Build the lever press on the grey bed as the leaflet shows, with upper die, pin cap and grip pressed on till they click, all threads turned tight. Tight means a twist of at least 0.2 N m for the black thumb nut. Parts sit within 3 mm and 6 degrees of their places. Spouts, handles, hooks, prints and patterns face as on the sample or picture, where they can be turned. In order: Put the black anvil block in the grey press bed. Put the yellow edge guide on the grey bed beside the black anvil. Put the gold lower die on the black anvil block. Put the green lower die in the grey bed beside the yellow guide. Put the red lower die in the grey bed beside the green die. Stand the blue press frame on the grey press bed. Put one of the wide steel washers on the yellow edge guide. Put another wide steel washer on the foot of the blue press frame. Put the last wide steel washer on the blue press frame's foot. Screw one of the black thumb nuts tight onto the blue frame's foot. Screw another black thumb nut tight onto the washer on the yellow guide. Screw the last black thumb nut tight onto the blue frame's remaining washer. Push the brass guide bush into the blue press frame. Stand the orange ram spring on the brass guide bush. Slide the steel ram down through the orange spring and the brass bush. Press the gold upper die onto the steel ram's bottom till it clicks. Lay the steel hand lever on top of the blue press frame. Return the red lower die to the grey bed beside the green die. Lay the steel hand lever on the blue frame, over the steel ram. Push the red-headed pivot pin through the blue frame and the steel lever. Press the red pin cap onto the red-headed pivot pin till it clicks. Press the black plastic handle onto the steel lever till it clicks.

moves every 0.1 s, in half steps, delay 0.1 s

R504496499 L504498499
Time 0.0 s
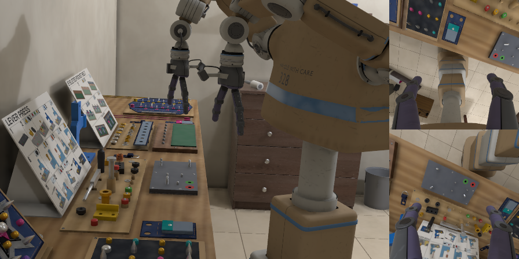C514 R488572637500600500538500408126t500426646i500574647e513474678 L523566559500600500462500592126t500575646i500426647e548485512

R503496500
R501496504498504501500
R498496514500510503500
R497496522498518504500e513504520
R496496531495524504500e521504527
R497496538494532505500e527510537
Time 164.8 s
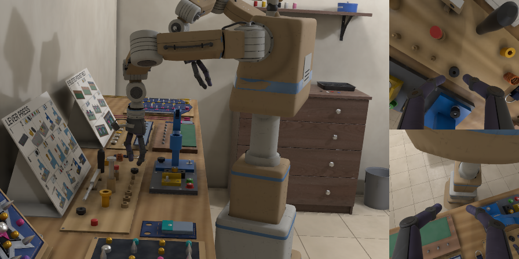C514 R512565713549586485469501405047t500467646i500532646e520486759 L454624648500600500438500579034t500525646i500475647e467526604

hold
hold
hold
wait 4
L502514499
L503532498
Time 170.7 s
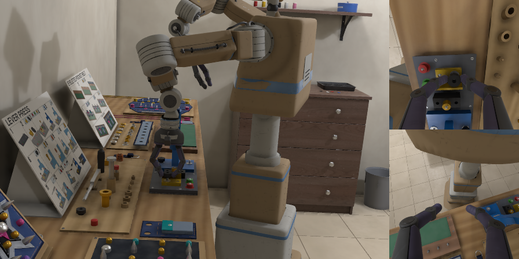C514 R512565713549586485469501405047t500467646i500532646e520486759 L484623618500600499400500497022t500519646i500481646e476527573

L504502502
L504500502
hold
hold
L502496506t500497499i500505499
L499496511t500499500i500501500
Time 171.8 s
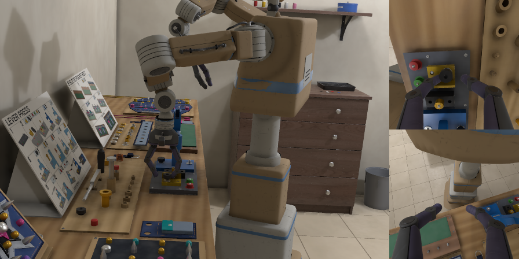C514 R512565714549586485469501405047t500467646i500532646e520486758 L479624618501600500400501497042t500522646i500464649e478527570

L576498483i500518496e507506489
L565498528i500508498e477510539
L523496555t500501500i500501500
L463496557i500497501
L432496530t500487498
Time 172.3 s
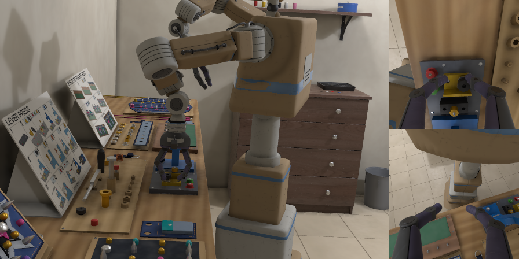C514 R512565713549586486469502405047t500467646i500532646e520486759 L488624617499600500400499496037t500534648i500481645e476528574

L441496477t500491498
L483496442t500498499
L536500446t500501500i500511498
L572500481i500516498
L564498529i500506499e477510539
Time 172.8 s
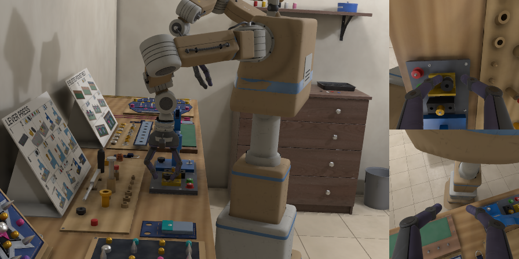C514 R512565713549586485469501405047t500467646i500532646e520486758 L484624614500600500400500497030t500522646i500475647e479528568

L523496558i500501500
L465496556
L433496528t500488498
L440494476t500492498i500499500
L481496444t500498500
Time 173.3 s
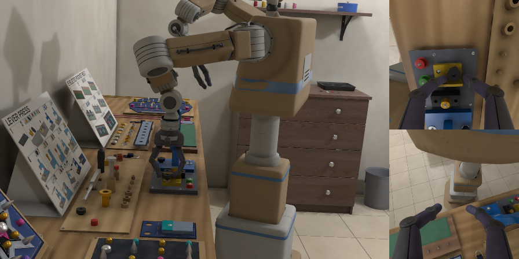C514 R512565714549586485469501405047t500467646i500532646e521486759 L481624621500600500400500497031t500524646i500477647e474527576

L536500446t500501500i500511498
L573500483i500516497
L564498529i500507499
L522496557i500501500e463506563
L465496556e473494547
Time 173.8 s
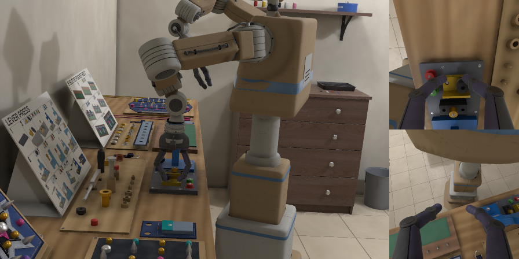C514 R512565713549586486469502405047t500467646i500532646e520486759 L488625615499600499400499497036t500532647i500479646e476529574

L431496526t500487498e491484512
L440496476t500491498i500499500
L483496442t500498500
L538500445i500511498
L574500480t500502501i500516498
